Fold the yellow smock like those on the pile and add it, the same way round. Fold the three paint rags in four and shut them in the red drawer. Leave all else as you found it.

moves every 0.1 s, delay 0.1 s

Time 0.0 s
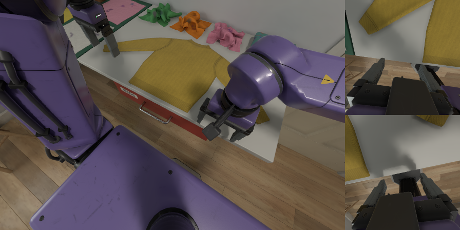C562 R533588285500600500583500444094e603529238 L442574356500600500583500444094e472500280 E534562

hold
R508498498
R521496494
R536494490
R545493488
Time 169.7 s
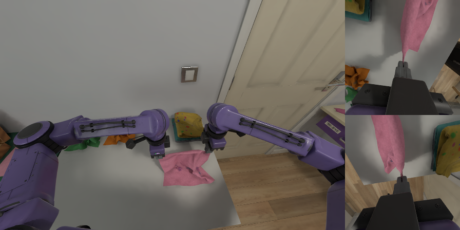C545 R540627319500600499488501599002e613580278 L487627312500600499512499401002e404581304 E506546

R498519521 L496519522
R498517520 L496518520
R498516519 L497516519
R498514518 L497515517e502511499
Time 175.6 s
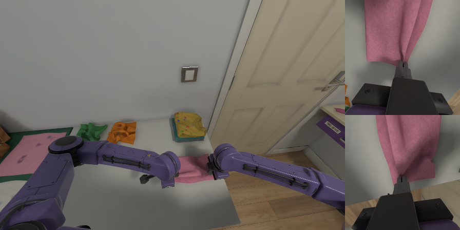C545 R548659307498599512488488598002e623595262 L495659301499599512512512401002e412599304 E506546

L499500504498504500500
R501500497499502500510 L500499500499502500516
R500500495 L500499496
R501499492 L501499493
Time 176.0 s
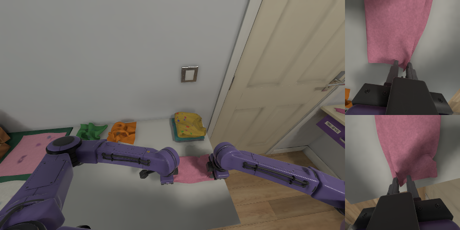C545 R548658306499600509492491599024e622595262 L495658302499600509507509401024e411599303 E506546

R501499491 L501499491e501504499
R501499491 L501499491e501504499
R500499492 L500499491
R501497493 L500497493
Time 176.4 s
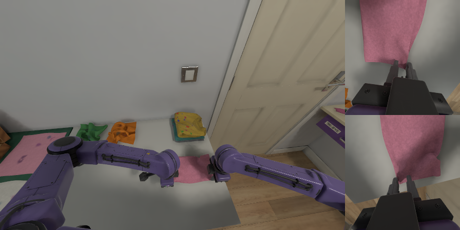C545 R548658303499600509493491599024e623594260 L495658299499600509507509401024e412600303 E506546

R503487494 L498486493
R505477495 L495474494
R507472496500501500500 L491470495500497500500
R509474497499504500500 L489474497499494500500e490483501
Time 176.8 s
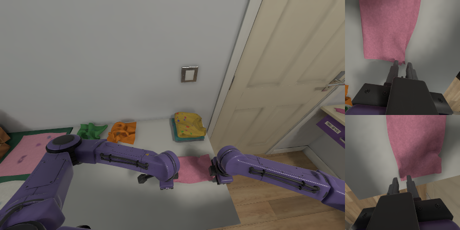C545 R549654301499600509493491599024e625592259 L494654296499600509507509401024e411596304 E506546

R510479499499508500500 L487481499499488499500e487488497
R511484501498513500503 L485485500498484499503e485489495
R511487502498516500500 L483488502498481499500e484486494
R512489502498518500500 L481488503498480499500e482486492
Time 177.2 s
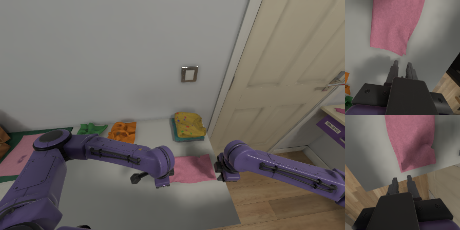C545 R553646300499600508502492600027e627587256 L489645296499600508520508402025e407591304 E506546

R513489502498518501500 L479489505499478499500e479489489
R514490503498519501500 L478490507499478499500
R513491504498519501500 L476492510498477500500
R513492504498519500500 L475492512498478499500
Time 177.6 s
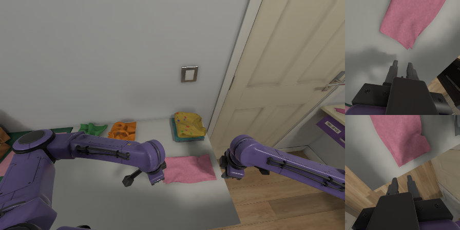C545 R558641301500600506525494597027e629584254 L482641298499600506546506411027e399586300 E506546

R513493506498518500500 L474493515498478499500
R513494507498518500503e503497495 L474495516498479499503
R513495507498517501500e501500495 L474496518498480500500
R512497508498517501500 L474497519499480499500e482496480
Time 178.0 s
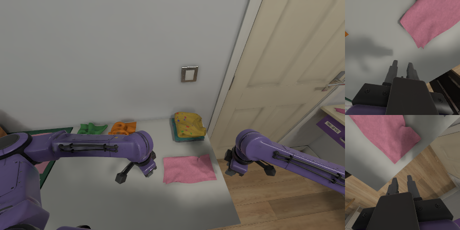C545 R562639303501600503547497588030e630582252 L473639303499600503569503427030e390582293 E506546

R511498509498516500500 L475498520499482499500e484498481
R510499509499514500500 L475499520499483499500e486500482
R509498509499513500500 L477499520499485500500
R508499508499511500500 L479499518499487500500
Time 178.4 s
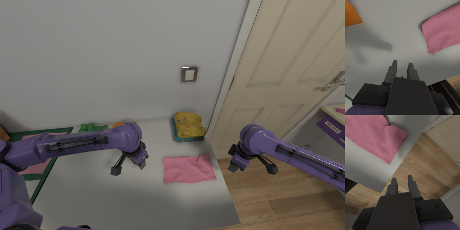C545 R567638306500600501564499577030e630582251 L464638310500600501584501446030e383581286 E506546

R506500506499507500500 L487500512500492500500
L494500506500496500500
hold
hold
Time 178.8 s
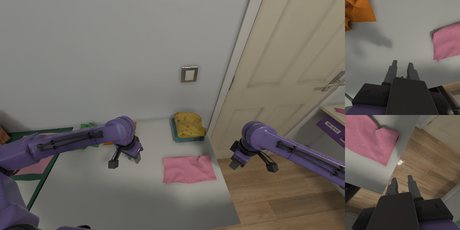C545 R569638308500600500572500570030e630582251 L458638315500600500590500456030e380580283 E506546

hold
R486500501500503500500 L491500504500503500500
R472500503500506500500 L481500508500507500500
R460500504501509500500 L470500512500510500500
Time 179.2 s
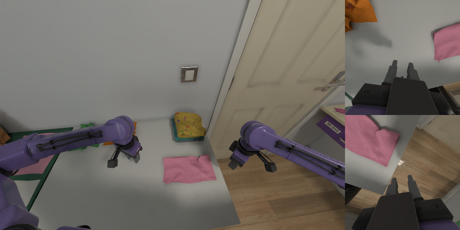C545 R568638308500600500572500569030e630582252 L457638315500600500590500456030e380580283 E506546

R456501504501510499500 L464500514500511500500
R453501504501511499500e476505540 L461500515500512500500
R452503504500512500500 L460499515500512500500
R450504504500513500500 L461500515500513500500
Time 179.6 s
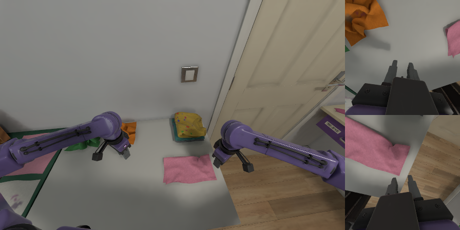C545 R553638310501600501580499560030e623583265 L446638320500600500583500444030e375579275 E506546

R449504504500514500500e466501539 L463500515500512501500
R449505504501514500500e462501537 L466500513500511501500
R450507504501515500503e462501533 L472500511500509500500
R451508503501515500500e461500530 L482500507
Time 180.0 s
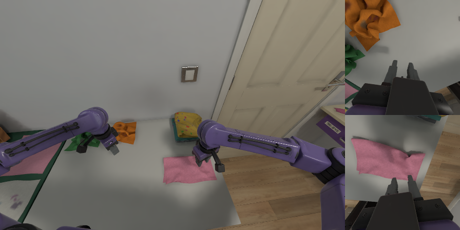C545 R532640312502600500590498543030e611583280 L430638326500600500572500431030e372578267 E506546

R452509502501515500500e459502527
R455510501500515500500e459503523
R457511500500515500500e461504519 L500499500
R460512499501514500500e464505515
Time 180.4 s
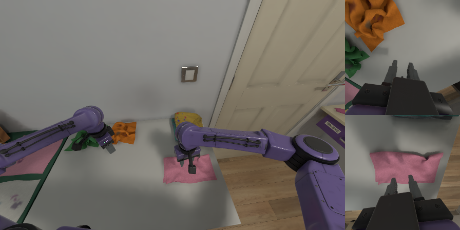C545 R514643313503600500597497524033e596583291 L427638328500600500570500429030e371577265 E506546

R462513498501513500500
R465516498501510500500
R467520498500507501500
R472526498e474517503
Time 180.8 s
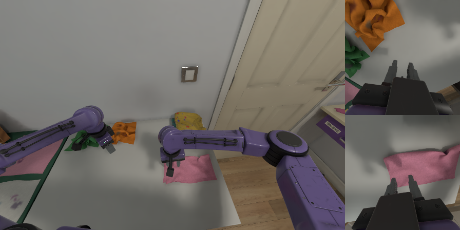C545 R501649312504600500599496509033e582585297 L427637328500600500570500429030e371577265 E506546

R479530498e480521500
R488532499e488523497
R496529500e495520496
R500520500
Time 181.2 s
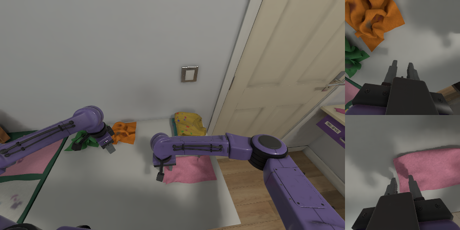C545 R493659312504600500600496507033e573591297 L427638328500600500570500429030e371577265 E506546

R501509500501500500500
R501503500
hold
hold
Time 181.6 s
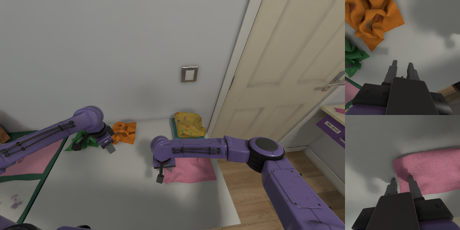C545 R493662312504600501600496507033e572594297 L427637328500600500570500429030e371577266 E506546

R502503500
R503503500500500501493
R504503500
R504503500499500501493
R504503501499500500500
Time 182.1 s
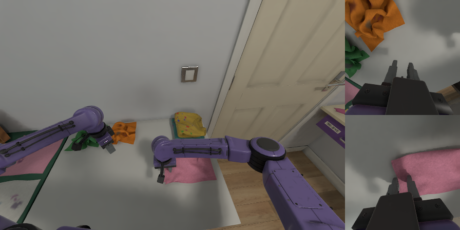C545 R494662312504600501600496507020e573594297 L427637328500600500570500429030e371577266 E506546

R503503501499500500492
R504503500500500500500
R503503500500500500496
R504503500
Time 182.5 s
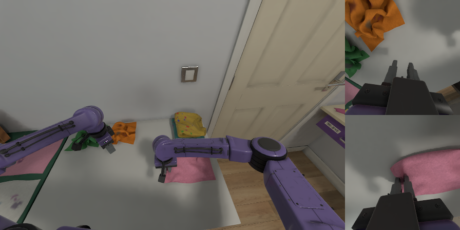C545 R495662312504600500600496507008e574593297 L427637328500600500570500429030e371577266 E506546

R504503501500500500497
hold
R504504501
hold
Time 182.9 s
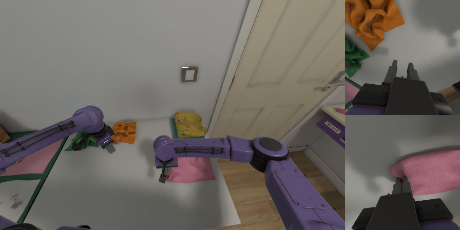C545 R495662312503600501600497507006e575593297 L427637328500600500570500429030e371577266 E506546

hold
R503503500500500500490
hold
hold
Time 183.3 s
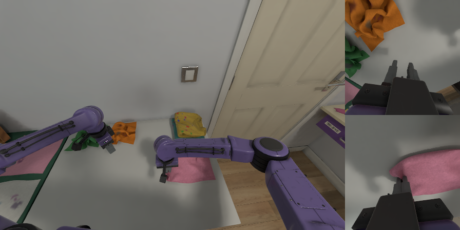C545 R496662312503600501600497507004e575593297 L427637328500600500570500429030e371577266 E506546

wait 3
R504497501499499501500
R506490501499499503500
R508483501499500504500e517496497
R510480501500500505500
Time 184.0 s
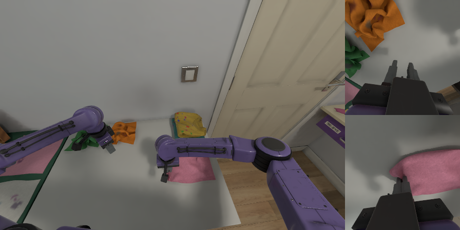C545 R497661312502600500600498507004e577592296 L427637328500600500570500429030e371577265 E506546

R511478500500500505500
R513478501500500505500
R516477501499500505500e525493493
R519478502499500506500
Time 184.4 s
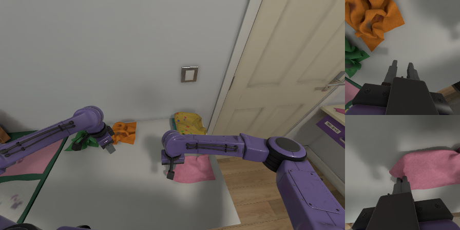C545 R501653312495600500600505507004e585590295 L427638328500600500570500429030e371577265 E506546

R522479502499500506500
R524480502499500506500
R526482502499500506500e532497483
R527485502499500507500e533499480
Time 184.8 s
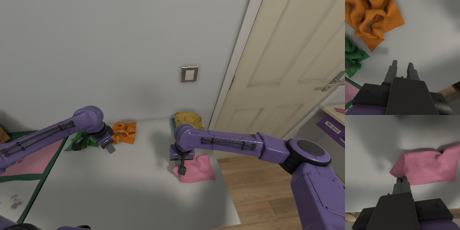C545 R508645313488599500599512507004e596587290 L427637328500600500570500429030e371577265 E506546

R529488502499500507500e533502477
R530491502499500507500e532502475
R532495502499500506500e531503473
R531499502499500507500
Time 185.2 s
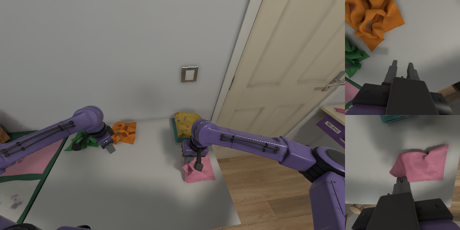C545 R519640314479598499597521507004e608588282 L427638328500600500570500429030e371577265 E506546

R530503503499500507500
R529507503499500507500
R528510503499500506500
R526513502500500506500
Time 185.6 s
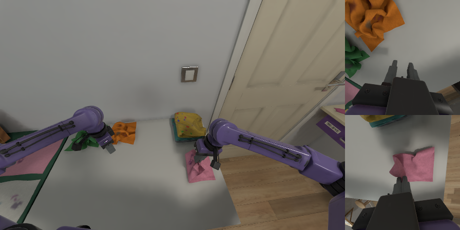C545 R529640314472596498596529507003e618589272 L427638328500600500570500429030e371577265 E506546

R523515502500500506500e515508475
R521517501500500506500
R518518501499500506500
R516519501499500506500
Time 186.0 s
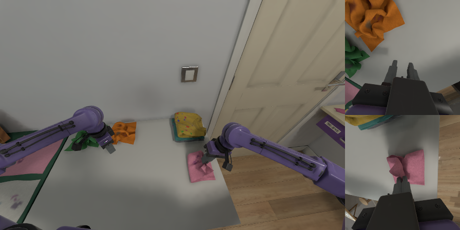C545 R539646315463593498593537507003e623591263 L427638328500600500570500429030e371577265 E506546

R513519501500500506500
R511519501500500505500
R509518501500500504500
R506516501500500504500
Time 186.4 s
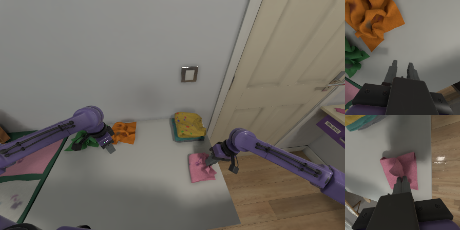C545 R544652315457590497590543507003e626592257 L427638328500600500570500429030e371577265 E506546

R504511500
hold
hold
hold
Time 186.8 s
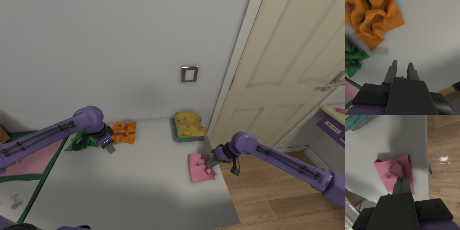C545 R546657316453588497588547507003e626593255 L427638328500600500570500429030e371577265 E506546

hold
R499500497
R499501494499500500511
R500501493
R503500495500500500512
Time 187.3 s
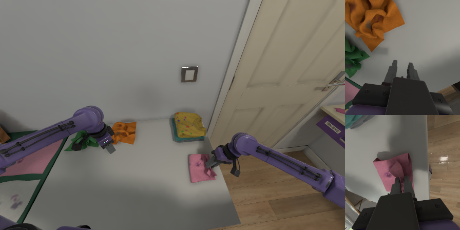C545 R546658314454588497588547506014e626593255 L427638328500600500570500429030e371577265 E506546

R508500496
R513500495
R516500493e506498486
R517500493
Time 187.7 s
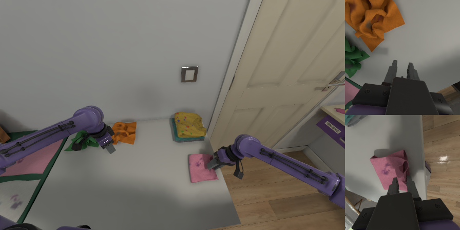C545 R549658312453588497588547507024e628592253 L427638328500600500570500429030e371577265 E506546

R516500494
R514498495
R512487497
R512476499
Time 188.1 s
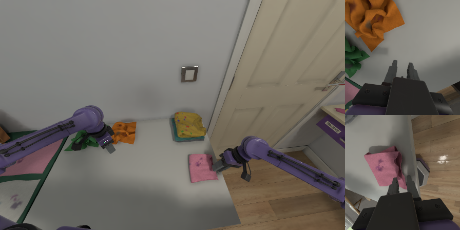C545 R554657310453588497588547507024e630590247 L427637328500600500570500429030e371577265 E506546

R511471500500496499500
R510473500501492498500
R509477500502488496500
R508479499503484495503
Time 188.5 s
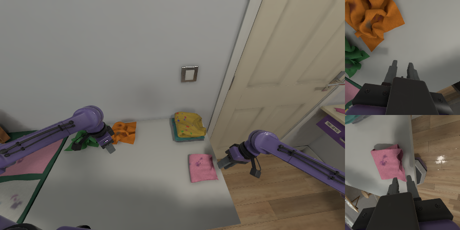C545 R559647310455589495588545512024e631586245 L427637328500600500570500429030e371577266 E506546

R507480498503482494500
R507481498503480494500
R508482498503480493500
R507484498503479493500e497499510
